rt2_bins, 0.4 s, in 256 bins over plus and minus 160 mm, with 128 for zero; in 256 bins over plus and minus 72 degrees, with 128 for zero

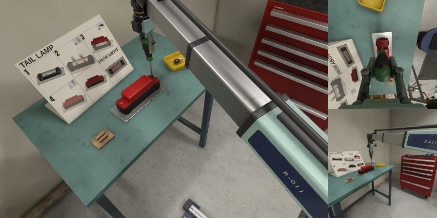R 860 -237 224, 0 1 -100, -100 3 0, 33. Base. Camera 298 238 733, 46 -43 -78, -74 -67 -7

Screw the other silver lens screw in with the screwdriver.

0 128 128 125 128 128 80 207 128 128 128
